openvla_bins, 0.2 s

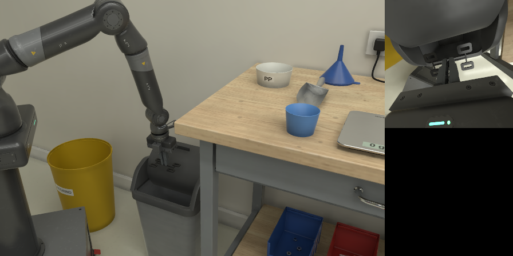R -111 136 1484, 9 83 55, 88 19 -43, 5. Camera 1325, -2 -90 -44

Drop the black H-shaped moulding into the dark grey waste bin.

129 149 138 128 128 128 0
